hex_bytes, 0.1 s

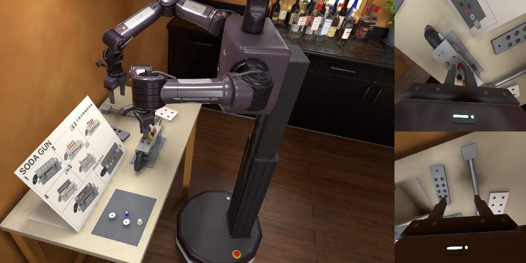R -303 796 1119, 0 100 0, 41 0 91, 68. L -155 834 926, 0 100 0, -53 0 85, 20. Base. Camera 1812, 6 66 75, 100 -9 0

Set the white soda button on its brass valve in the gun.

80180580080080080060C84877A7DA800800800C59800800800
